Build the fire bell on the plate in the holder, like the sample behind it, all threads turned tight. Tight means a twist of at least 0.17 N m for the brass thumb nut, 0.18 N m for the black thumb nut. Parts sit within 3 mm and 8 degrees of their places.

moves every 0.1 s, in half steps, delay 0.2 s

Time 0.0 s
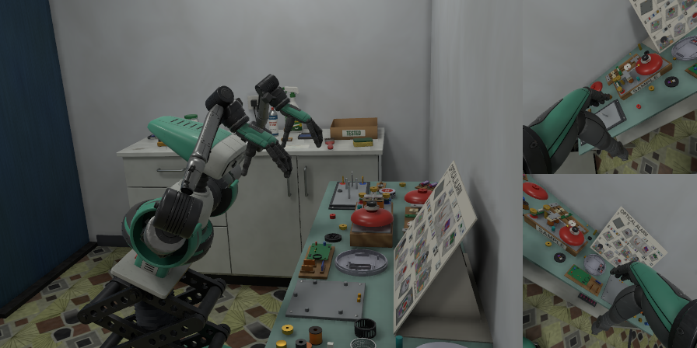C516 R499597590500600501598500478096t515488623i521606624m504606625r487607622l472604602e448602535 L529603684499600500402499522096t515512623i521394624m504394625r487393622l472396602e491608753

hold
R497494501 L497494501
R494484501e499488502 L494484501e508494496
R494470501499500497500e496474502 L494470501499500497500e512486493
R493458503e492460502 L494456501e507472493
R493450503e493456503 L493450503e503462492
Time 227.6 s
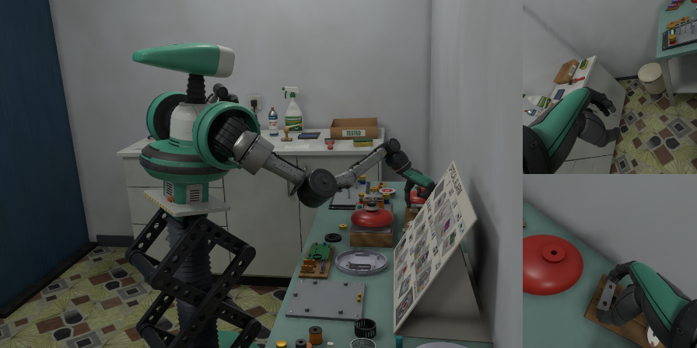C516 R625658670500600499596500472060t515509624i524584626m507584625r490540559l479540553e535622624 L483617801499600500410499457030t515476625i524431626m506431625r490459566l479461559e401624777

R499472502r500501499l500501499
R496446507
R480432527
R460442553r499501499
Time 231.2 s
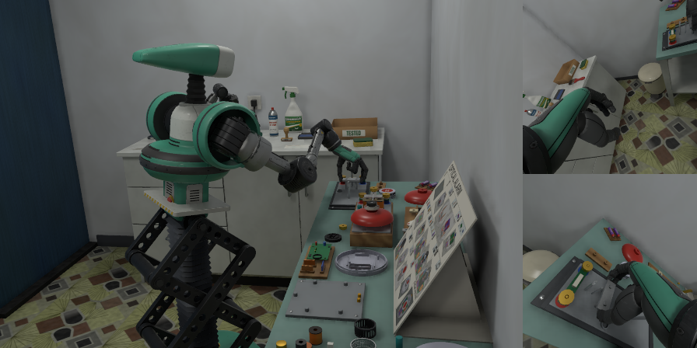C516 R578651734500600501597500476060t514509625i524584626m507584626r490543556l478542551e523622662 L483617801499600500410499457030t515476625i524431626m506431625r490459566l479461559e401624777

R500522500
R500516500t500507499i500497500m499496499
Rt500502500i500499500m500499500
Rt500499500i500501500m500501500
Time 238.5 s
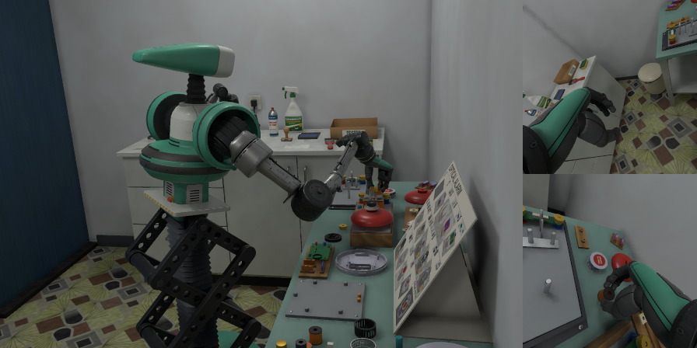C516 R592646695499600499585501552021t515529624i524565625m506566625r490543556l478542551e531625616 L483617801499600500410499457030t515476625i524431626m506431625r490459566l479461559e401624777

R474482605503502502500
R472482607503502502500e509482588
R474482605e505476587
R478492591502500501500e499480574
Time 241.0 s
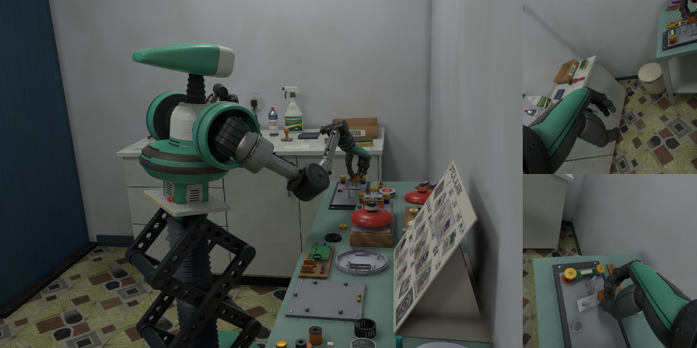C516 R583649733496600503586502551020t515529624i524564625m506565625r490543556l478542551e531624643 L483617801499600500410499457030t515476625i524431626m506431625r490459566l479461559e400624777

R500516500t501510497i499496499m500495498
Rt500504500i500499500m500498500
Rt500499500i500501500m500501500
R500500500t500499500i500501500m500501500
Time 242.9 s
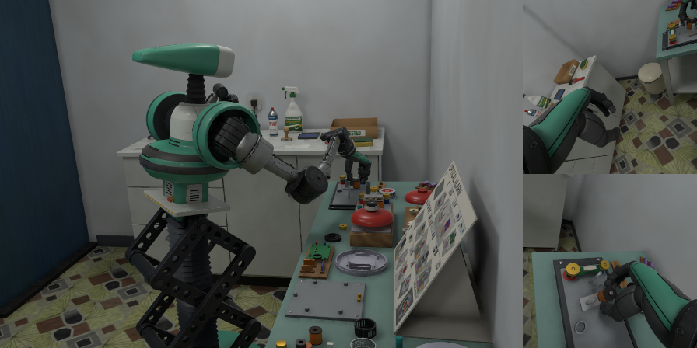C516 R583654733496600503586502551031t514524624i524570625m507570625r490541564l478540558e530625643 L483617801499600500410499457030t515476625i524431626m506431625r490459566l479461559e400624777

R500434500r500499501
R500404500
R499390497
R499386487
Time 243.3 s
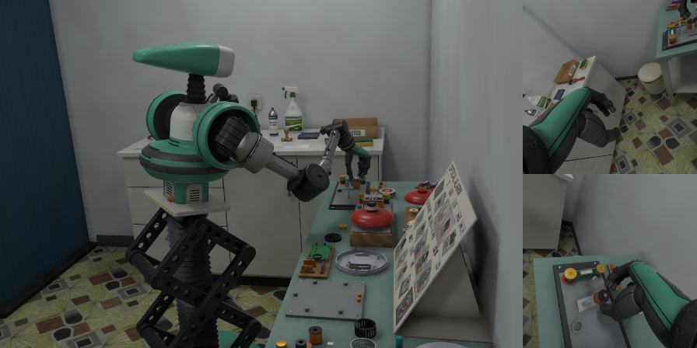C516 R583643733496600503586502551031t514524624i524570625m507570625r490540566l478539559e532622645 L483617801499600500410499457030t515476625i524431626m506431625r490459566l479461559e400624777

R496392473t501499500i500501500m500501500e526458501
R493416445497512501500
R489444418497526501500
R488476399499532502500
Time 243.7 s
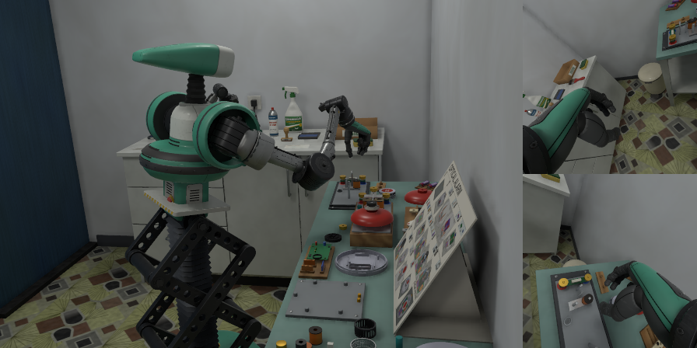C516 R582621727497600503587502548032t515523624i524571625m507571625r490540566l478539559e537615645 L483617801499600500410499457030t515476625i524431626m506431625r490459566l479461559e400624777

R488496389499532502500
R487510383497532501500
R487514383497532501500
R485514385496532502500
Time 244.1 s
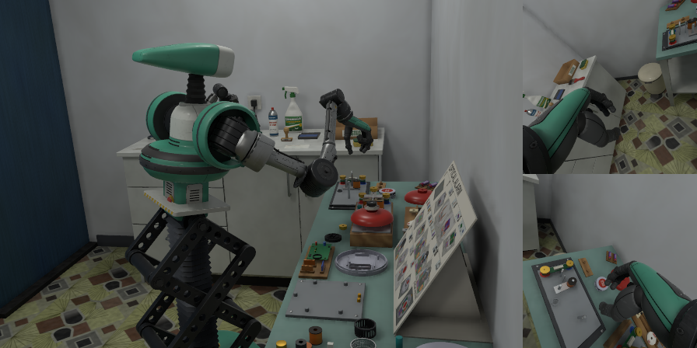C516 R579619706497600503596502528033t515523624i524571625m507571625r490540566l478539559e536619631 L483617801499600500409499457030t515476625i524431626m506431625r490459566l479461559e400624777

R485512385498532503500
R485512385499532502500e482508411
R485512382497532501500e485486392
R485512382496532502500e482470382
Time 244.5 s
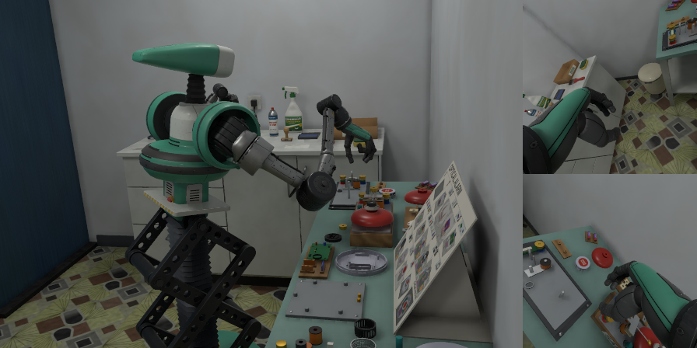C516 R577621683498600503600502506033t515523624i524571625m507571625r490540566l478539559e533624615 L483617801499600500409499457030t515476625i524431626m506431625r490459566l479461559e400624777

R484512384496532502500e474464384
R484514384497532501500e465450379
R483514385499530502500e457424373
R481512391499530502500e450412380
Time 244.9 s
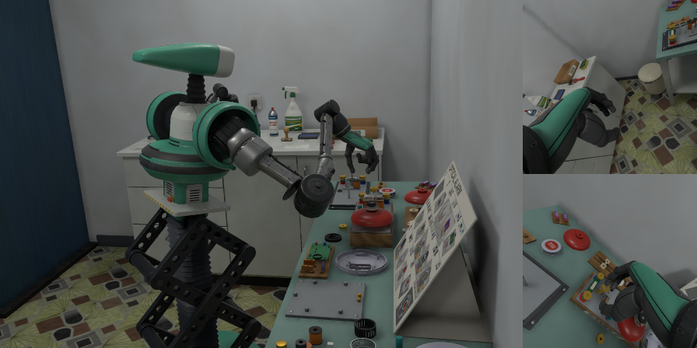C516 R574623659498600502599502484033t515523624i524571625m507571625r490540566l478539559e528616591 L483617801499600500409499457030t515476625i524431626m506431625r490459566l479461559e401624777

R480508400499528502500e443436409
R480510407496526502500e439490443
R481508406497526501500e431526463
R480512400497528501500e423536468
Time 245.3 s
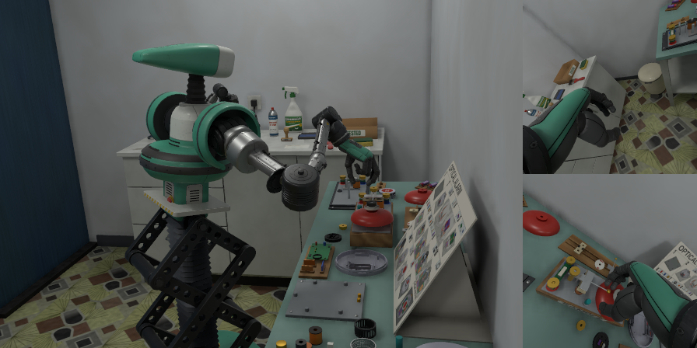C516 R570625638499600502594502465033t515523624i524571625m507571625r490540566l478539559e516605571 L483617801499600500410499457030t515476625i524431626m506431625r490459566l479461559e401624777

R475512392499530502500e414528467
R473512386498532503500e410518466
R470512382497532501500e405514473
R469512384497532501500e405510477
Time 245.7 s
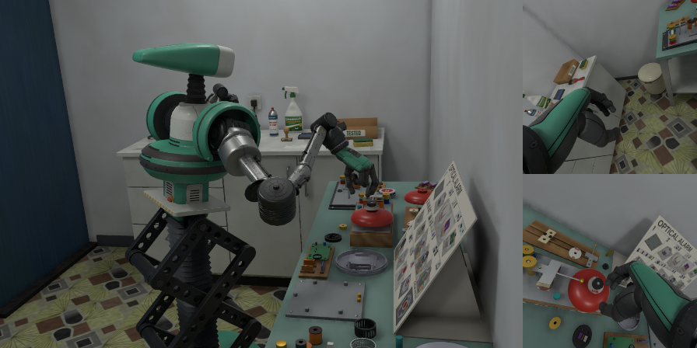C516 R565627617498600502585503447033t515523624i524571625m507571625r490540566l478539559e499611565 L483617801499600500409499457030t515476625i524431626m506431625r490459566l479461559e400624777

R465512386497534501500e407514488
R465512386497534501500e411522501
R464514385497534501500e415526508
R461514385497532501500e421524515
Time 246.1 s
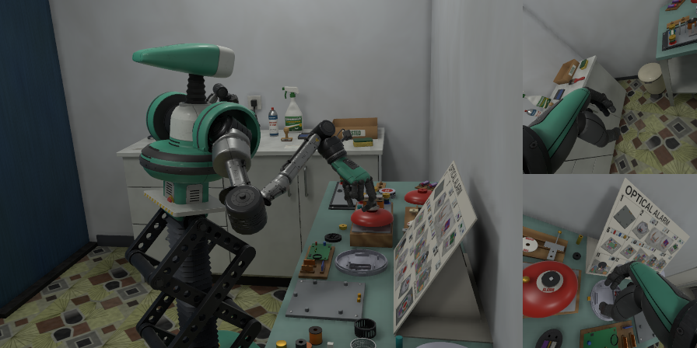C516 R559629595499600502571502429033t515523624i524571625m507571625r490540566l478539559e481614562 L483617801499600500410499457030t515476625i524431626m506431625r490459566l479461559e401624777

R460514387497532501500e427520516
R459514389499532502500e434514516
R458514390499532502500e443510517
R458512390497532501500e448506516
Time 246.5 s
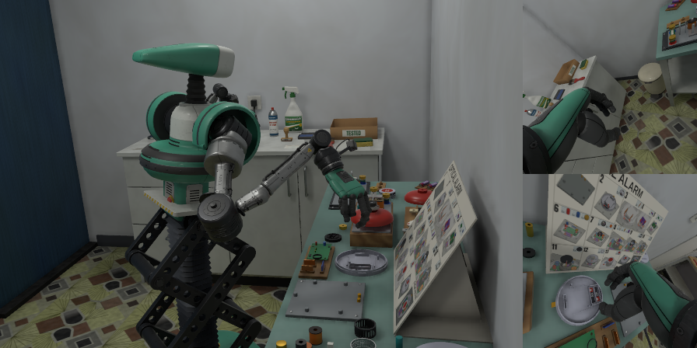C516 R551632572499600501553502416033t515523624i524571625m507571625r490540566l478539559e465618565 L483617801499600500410499457030t515476625i524431626m506431625r490459566l479461559e401625777

R455512391497532501500e456506516
R454512392499532502500e462506513
R454512395498532499500e469500511
R454512395498532499500
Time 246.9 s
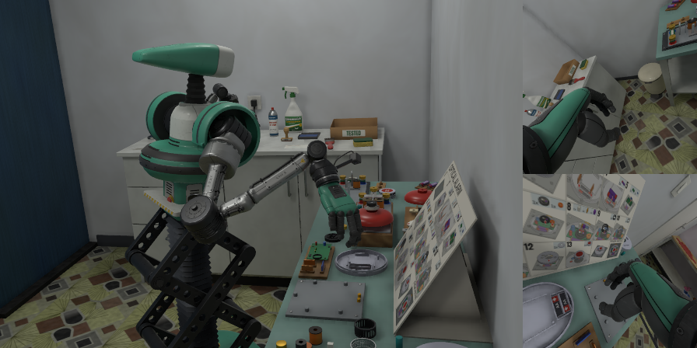C516 R542634550499600501533502406033t515523624i524571625m507571625r490540566l478539559e456620568 L483617801499600500409499457030t515476625i524431626m506431625r490459566l479461559e400624777

R454510392498532499500
R454510392497532501500
R454510395497532501500e495492497
R454510395497532501500
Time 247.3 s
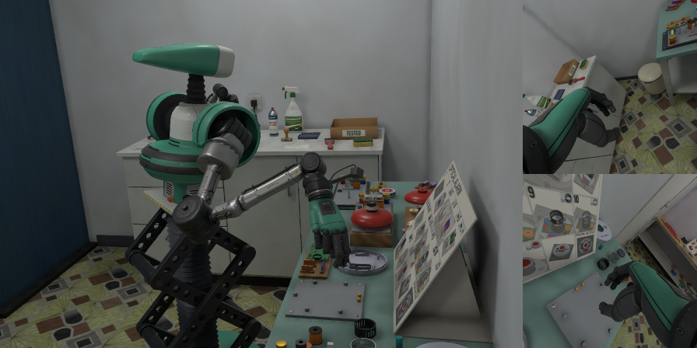C516 R533636528500600501512501401033t515523624i524571625m507571625r490540566l478539559e452620569 L483617801499600500410499457030t515476625i524431626m506431625r490459566l479461559e401624777

R455510394498530499500e513498494
R457514395498530499500
R460524401497532501500
R466536417497526501500
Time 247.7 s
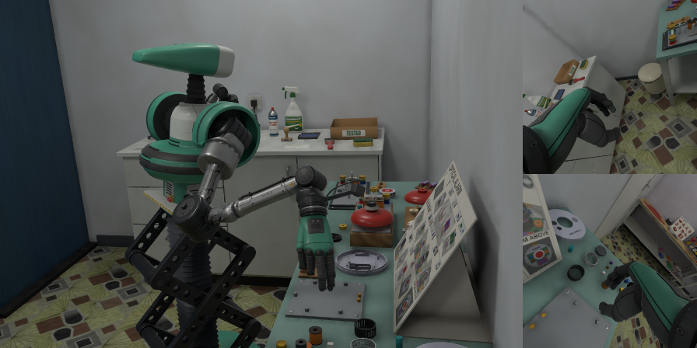C516 R525638509500600501493501400033t515523624i524571625m507571625r490540566l478539559e453619568 L483617801499600500410499457030t515476625i524431626m506431625r490459566l479461559e401624777

R480548451500514500500
R491548477
R499530494497502501500
hold
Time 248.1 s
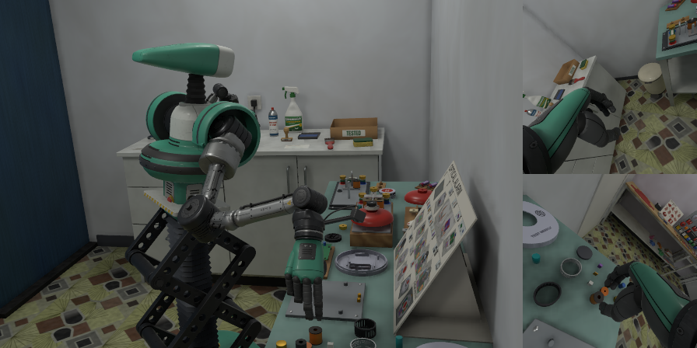C516 R519646495500600501478501402033t515523624i524571625m507571625r490540566l478539559e457619567 L483617801499600500409499457030t515476625i524431626m506431625r490459566l479461559e400624777

hold
hold
hold
R499516502
R498530503500498500500
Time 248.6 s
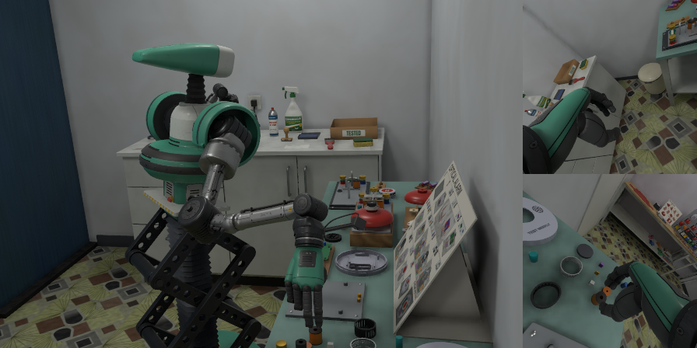C516 R519648494500600500477500403033t515523624i524571625m507571625r490540566l478539559e457620568 L483617801499600500410499457030t515476625i524431626m506431625r490459566l479461559e400624777

R499536502
R500532500
R500526500
R500518500e497500501
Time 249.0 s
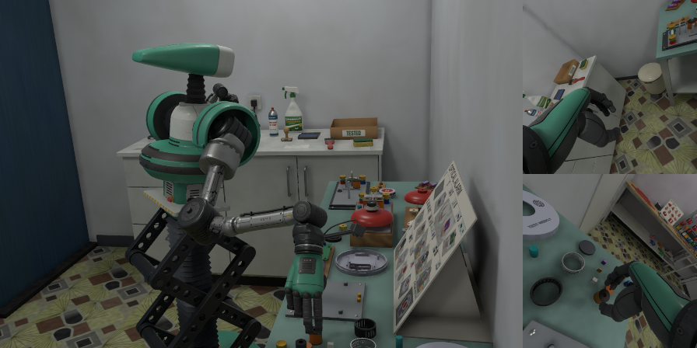C516 R519654495500600500478500402033t515523624i524571625m507571625r490540566l478539559e456622569 L483617801499600500410499457030t515476625i524431626m506431625r490459566l479461559e400624777

R500508500
hold
hold
Rt500506500i500496500m500495500
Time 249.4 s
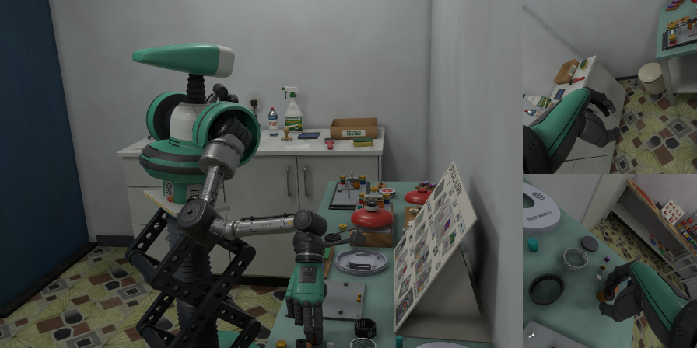C516 R519657495500600500478500402033t515523624i524571625m507571625r490540566l478539559e456622569 L483617801499600500410499457030t515476625i524431626m506431625r490459566l479461559e400624777

Rt500511500i500490500m500489500
Ri500489500m500489500
Rt500502499i499501500m500500499r500500499
Rt500508497i499502499m499499498r500501498l501501498
Rt501513496i499500499m499498498r500500497
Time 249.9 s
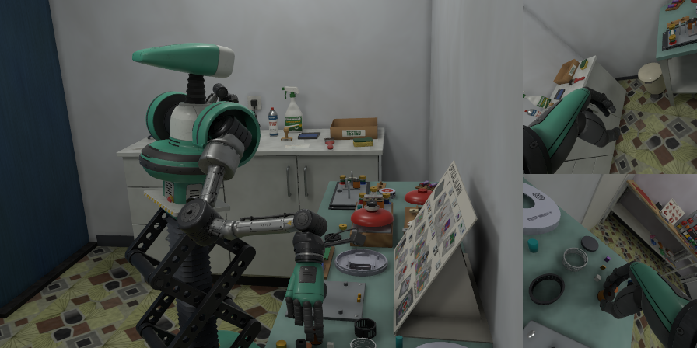C516 R519657495500600500478500402022t515527625i524563626m507565626r490540566l478539559e455622569 L483617801499600500410499457030t515476625i524431626m506431625r490459566l479461559e400624777

R500500500t500508497r500500497l501501497
Rt500508498i500495499m500494498r500500497
Rm500493498r500500497l500500498
Rt500507499r500500497l500500498
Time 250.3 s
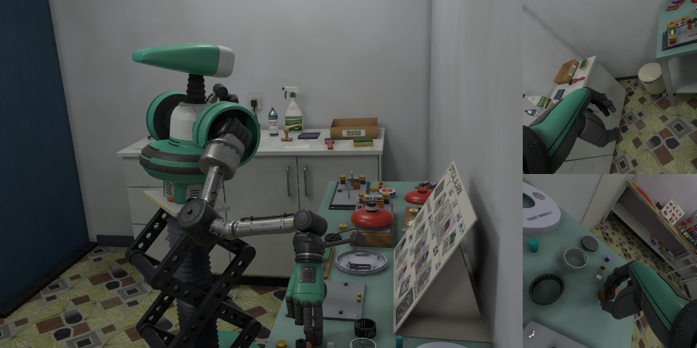C516 R519657495500600500478500402022t516530624i524566625m506567625r490540563l479540557e455622569 L483617801499600500410499457030t515476625i524431626m506431625r490459566l479461559e400624777

Rt500508498i499497499m500494498l500500498
Rm500495498r500501497l500501498
hold
Rr500501497l500501498
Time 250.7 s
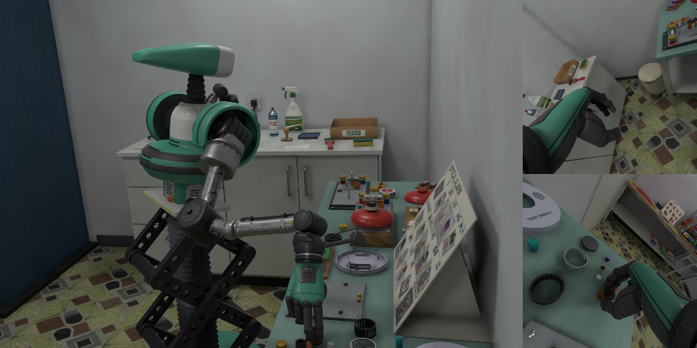C516 R519657495500600500478500402021t515529624i524565625m506566625r490540560l479540554e455622569 L483617801499600500410499457030t515476625i524431626m506431625r490459566l479461559e400624777

hold
Re509510504
Rr500501499l500501499e521530516
Re534544525
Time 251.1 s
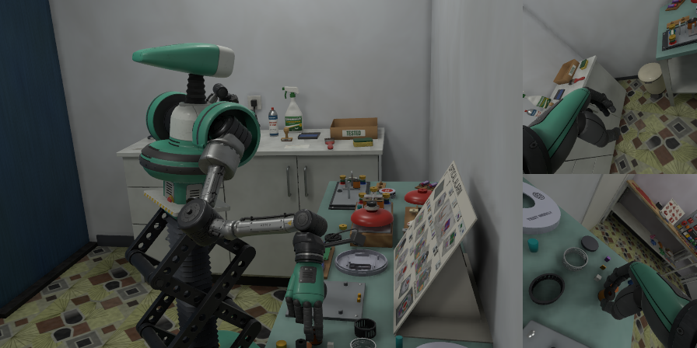C516 R519657495500600500478500402021t515529624i524565625m506566625r490541557l478541552e456623570 L483617801499600500410499457030t515476625i524431626m506431625r490459566l479461559e400624777

Re541546529
R500498500e545544530
Re549540530
Re549536530
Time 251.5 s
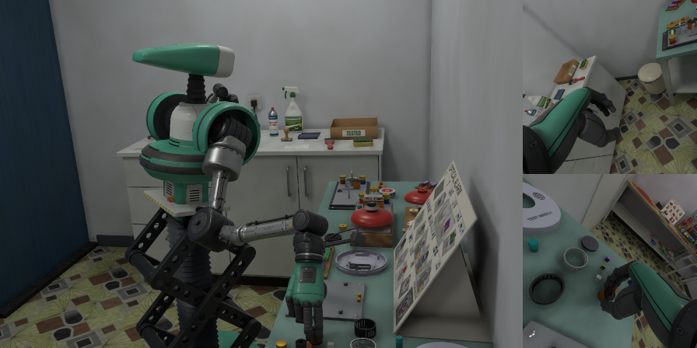C516 R519657495500600500478500402021t515529624i524565625m506566625r490542556l478542551e461629574 L483617801499600500410499457030t515476625i524431626m506431625r490459566l479461559e401624777

Re536522522
hold
hold
R498468499
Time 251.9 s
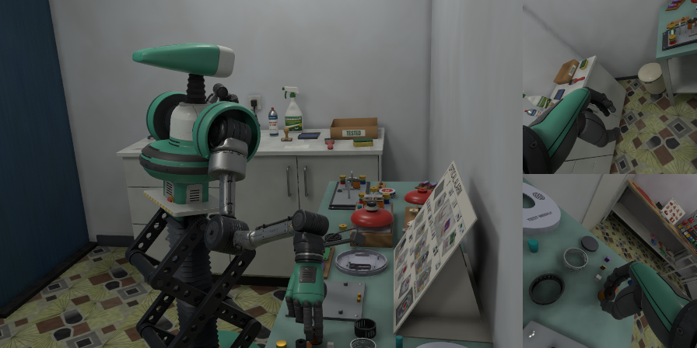C516 R519657495500600500478500402021t515529624i524565625m506566625r490542556l478542551e470637580 L483617801499600500410499457030t515476625i524431626m506431625r490459566l479461559e400624777

R500434500
R506402506t499509498r499501499
R509392518500498500500
R523400542500484500500t499511497i500496499m500494498
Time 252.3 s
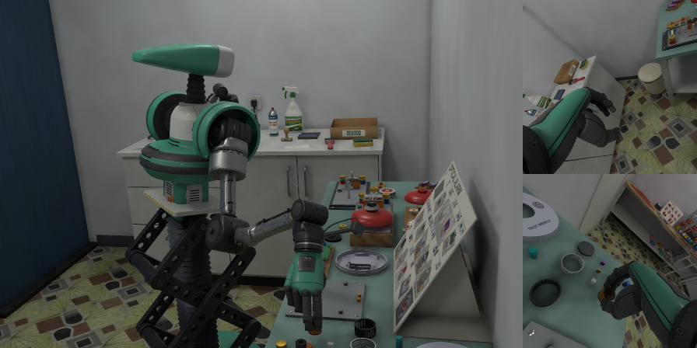C516 R519646495500600500478500402021t515529624i524565625m506566625r490542556l478542551e472634577 L483617801499600500410499457030t515476625i524431626m506431625r490459566l479461559e400624777

R538420566502468501500t500512496m500493497
R548450587501456503500t500513496m500492497e492506504
R555474599500450500500i499496499e488514514
R557492603502450501500t500512497e488520521
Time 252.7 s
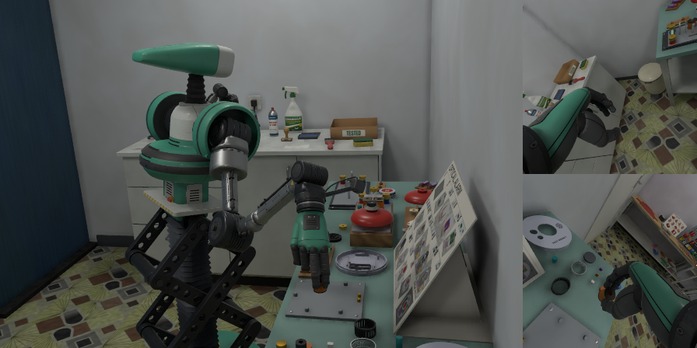C516 R524630505500600500492500400021t515530624i524565625m506566625r489543556l478542551e474632575 L483617801499600500410499457030t515476625i524431626m506431625r490459566l479461559e400624777

R558494604502450501500e496518521
R558496604502450501500e499516519
R558496604503450499500e503514514
R559498606503450499500e507510512
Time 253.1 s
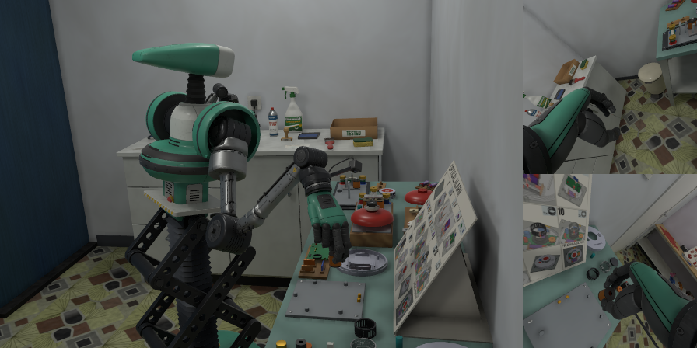C516 R537628528499600499531499405021t514530624i524565625m506566625r489543556l478542551e472635579 L483617801499600500410499457030t515476625i524431626m506431625r490459566l479461559e400624777

R559496606503450499500e511508509
R559496606503452499500e516506506
R557496605503452499500
R556496607500450500500
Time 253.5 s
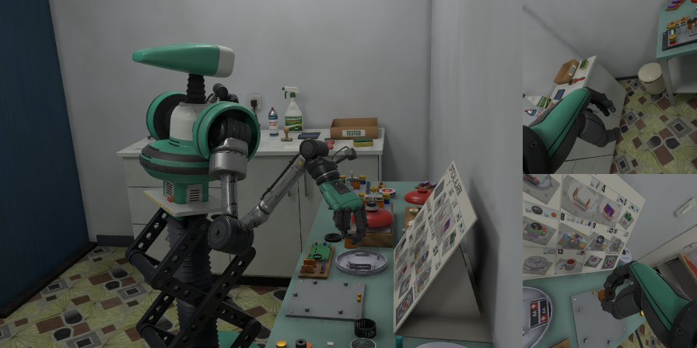C516 R548627549499600499561500421021t514530624i524565625m506566625r489543556l478542551e473637580 L483617801499600500410499457030t515476625i524431626m506431625r490459566l479461559e400624777

R553494608500450500500
R551494608503450499500
R548496609503450499500
R546496612503448499500
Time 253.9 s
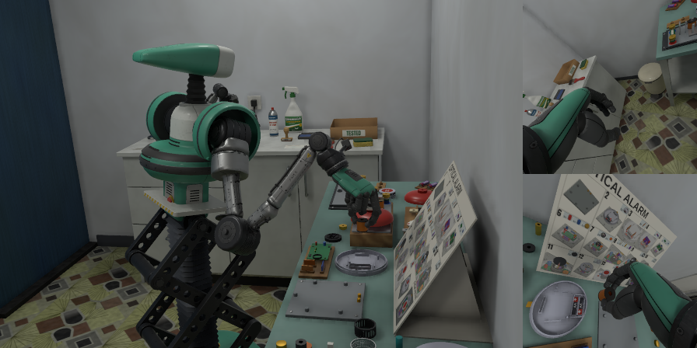C516 R557626568498600498582500442021t514530624i524565625m506566625r489543556l478542551e477637580 L483617801499600500410499457030t515476625i524431626m506431625r490459566l479461559e401624777

R543494613503448499500
R539494615503450499500e539486492
R536494615501450498500t501512497
R533494616501450498500
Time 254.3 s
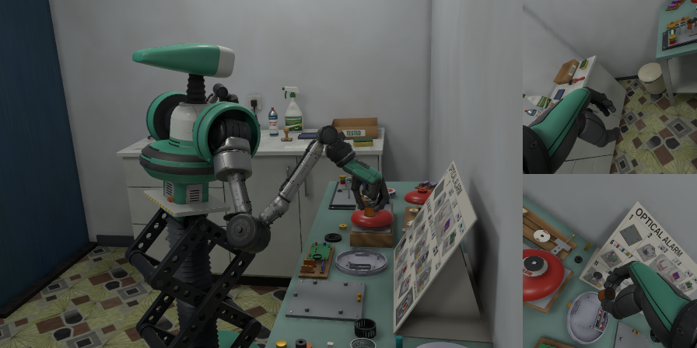C516 R567625593498600498598501479021t514530624i524565625m506566625r489543556l478542551e486635579 L483617801499600500410499457030t515476625i524431626m506431625r490459566l479461559e401624777

R531494616502448501500
R525496618502448501500
R522496618503450499500
R518494620504450501500
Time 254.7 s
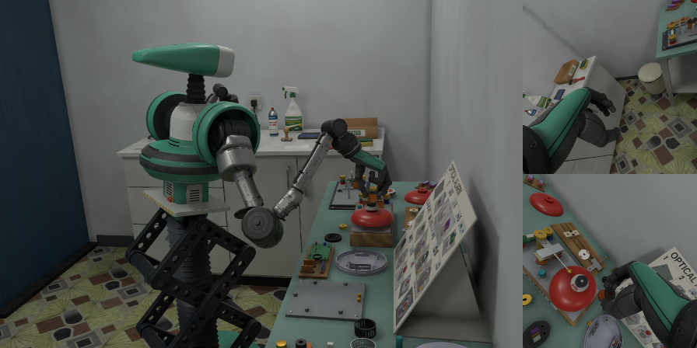C516 R573624616498600497599502514020t515530624i524565625m506566625r489543556l478542551e497631578 L483617801499600500410499457030t515476625i524431626m506431625r490459566l479461559e400624777

R517494619504450501500
R514494620503450499500
R511494620503450499500
R507494620502450501500
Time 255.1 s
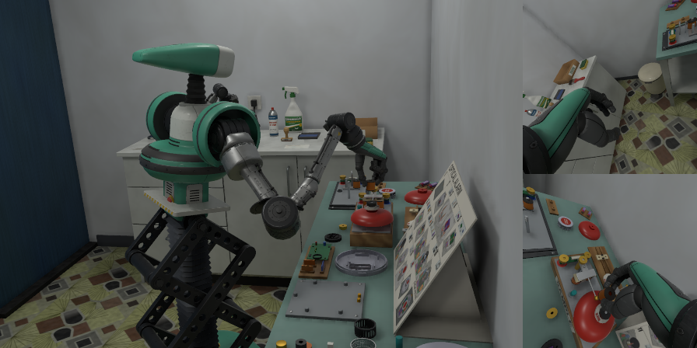C516 R576623640499600497588502547020t515530624i524565625m506566625r489543556l478542551e510625580 L483617801499600500410499457030t515476625i524431626m506431625r490459566l479461559e401624777

R504494620503450502500
R501494621504450501500e563492564
R499494621504450501500e558502579
R495494624504450501500
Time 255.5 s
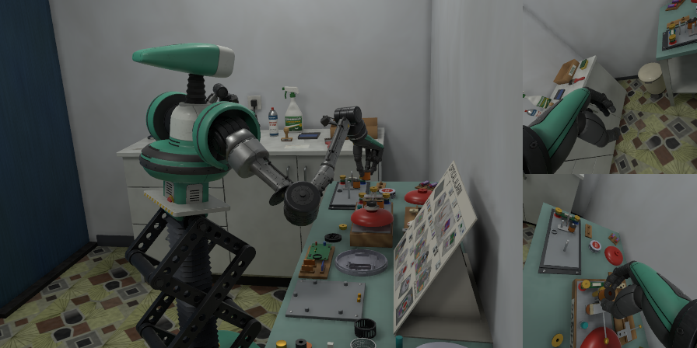C516 R577622664498600497567504575020t515530624i524565625m506566625r489543556l478542551e524619588 L483617801499600500410499457030t515476625i524431626m506431625r490459566l479461559e401624777

R495492624503452499500
R495494624503452499500
R496494622503452499500
R494494621503450502500
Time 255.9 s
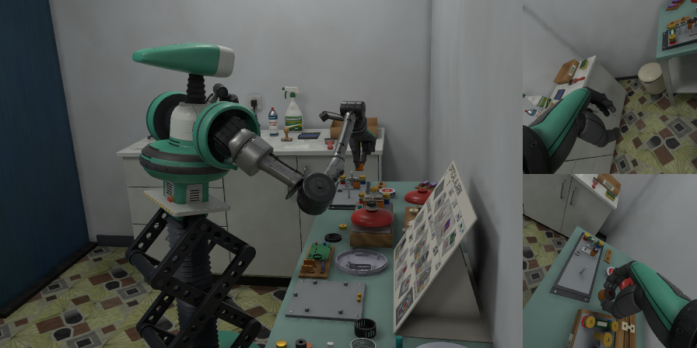C516 R576622685499600497541504591020t515530624i524565625m506566625r489543556l478542551e532619602 L483617801499600500410499457030t515476625i524431626m506431625r490459566l479461559e400624777

R493494623502450501500
R493494623503452499500
R493498623503452499500
R494516614503450499500
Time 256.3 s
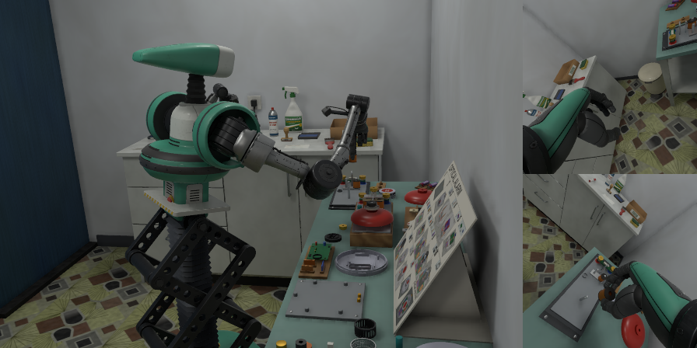C516 R575621709498600496508504600020t515530624i524565625m506566625r489543556l478542551e539616623 L483617801499600500410499457030t515476625i524431626m506431625r490459566l479461559e400624777

R495540602503452499500
R496566574503468499500
R498580547
R500582522
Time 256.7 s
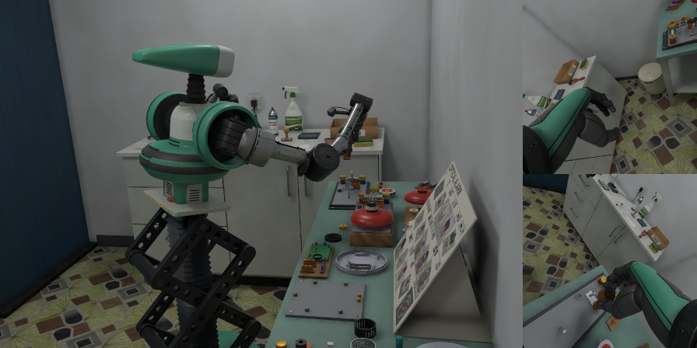C516 R573628732499600497473503596020t515530624i524565625m506566625r489543556l478542551e539608648 L483617801499600500410499457030t515476625i524431626m506431625r490459566l479461559e400624777

R499570509
R499542502
Rt501507498i499498500m500493498
R500500500t501508498
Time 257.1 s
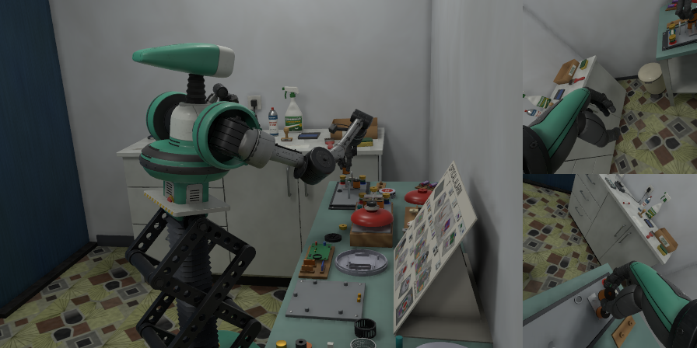C516 R573642735499600497472502596020t515530624i524565625m506566625r489543556l478542551e536613649 L483617801499600500410499457030t515476625i524431626m506431625r490459566l479461559e400624777

hold
Rt501511497i499496499m500493497
R500506500499500504500t501512497i499495499m500492497
R502512501
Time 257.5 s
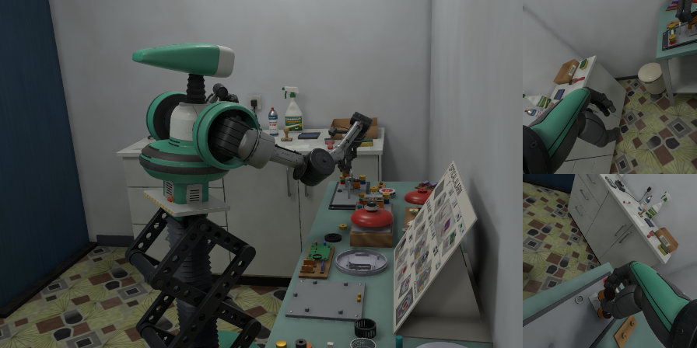C516 R573642735499600498472502596021t516530624i523565625m506566625r489543556l478542551e536613648 L483617801499600500410499457030t515476625i524431626m506431625r490459566l479461559e400624777

R502514501499500504500
R500512500t500512497
R498512499
R500510500
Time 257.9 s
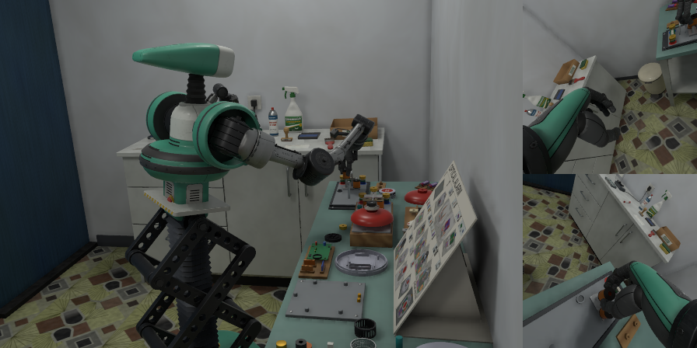C516 R573645735496600497472502596021t516530624i523565625m506566625r489543556l478542551e536613649 L483617801499600500410499457030t515476625i524431626m506431625r490459566l479461559e400624777

R500506500
hold
hold
hold
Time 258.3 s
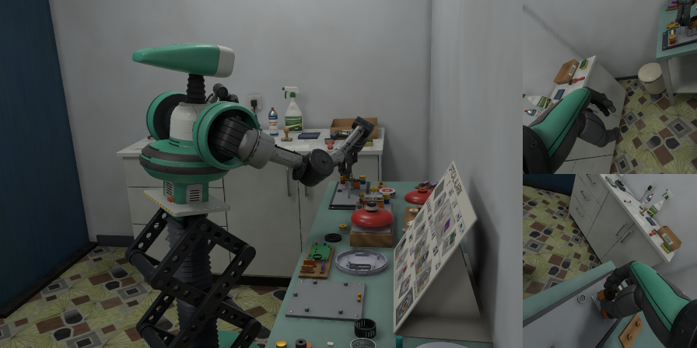C516 R573647735496600497472502596021t516530624i523565625m506566625r489543556l478542551e536614649 L483617801499600500410499457030t515476625i524431626m506431625r490459566l479461559e400624777

R500510500
R500522500
R500530500t499512496
R500528500
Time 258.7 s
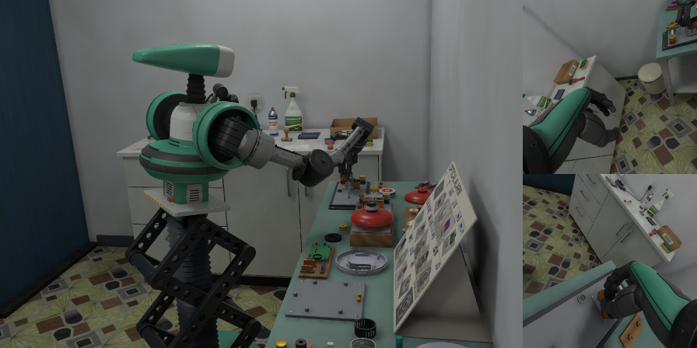C516 R573648735496600497472502596021t516530624i523565625m506566625r489543556l478542551e536614649 L483617801499600500410499457030t515476625i524431626m506431625r490459566l479461559e400624777

R500522500
R500518500t499509498i500497499m500494498
Rt500503499i500499499m500498499
Rt500499500i500501500m500501500
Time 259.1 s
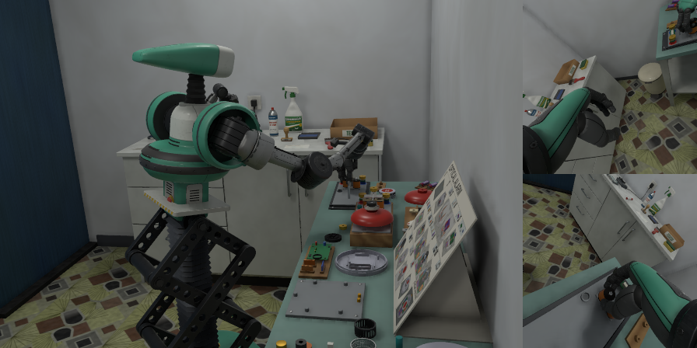C516 R573653735496600497472502596021t515529624i523565625m506566625r489543556l478542551e534616649 L483617801499600500410499457030t515476625i524431626m506431625r490459566l479461559e400624777

Ri500502500m500502500
Rt500499500i500503500m500502500
Rt500498500i500503500m500503500
Rt500497500i500503500m500503500
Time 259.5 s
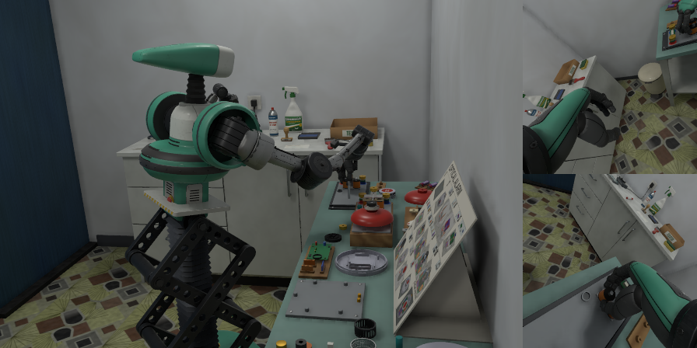C516 R573654735496600497472502596024t515528624i523566625m506567625r489543556l478542551e534616649 L483617801499600500410499457030t515476625i524431626m506431625r490459566l479461559e400624777

Rt500497500m500502500r500500501
Rt500497500r500499502l500500503
Ri500501500r500498506l500499504
Rr500499504l501497506
Rr501498504l501497504
